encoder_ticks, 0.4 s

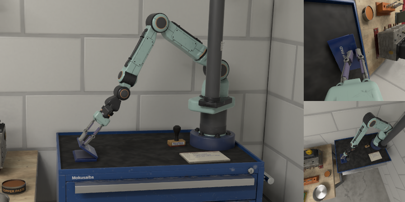R joints -54 49 4 108 2 -18 97, 266 425 66, 34 56 -76, 53 56 64, 11. Camera -826 1683 526, 54 -82 -19, -83 -55 3
1429,2610,2098,3280,2067,1842,3147,11

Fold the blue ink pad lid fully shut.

1426,2685,2088,3216,2059,1830,3142,0
